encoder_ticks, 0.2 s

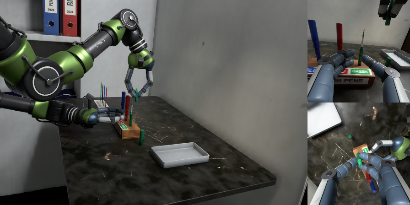R joints -38 34 87 -29 -95 -141, 575 100 940, -5 -3 -100, -98 20 5, 0, tips 0 -9 146, 12 10 147, -12 5 145. L joints -1 -21 98 107 -40 -21, 533 149 837, 100 1 1, 1 -100 1, 14, tips 0 14 145, 12 -16 147, -12 -17 146. Torso joints 570. Base. Camera 347 -709 1161, 33 90 -29, 94 -31 9
1616,2435,3038,1717,963,448,0,0,-9,146,12,10,147,-12,5,145,2034,1811,3161,3267,1590,1809,14,0,14,145,12,-16,147,-12,-17,146,570,0,0,2048

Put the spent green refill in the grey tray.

1691,2376,3150,1749,956,372,0,0,-6,144,12,5,145,-12,5,146,2001,1824,3207,3215,1667,1879,15,0,15,145,12,-16,146,-12,-16,146,570,0,0,2048
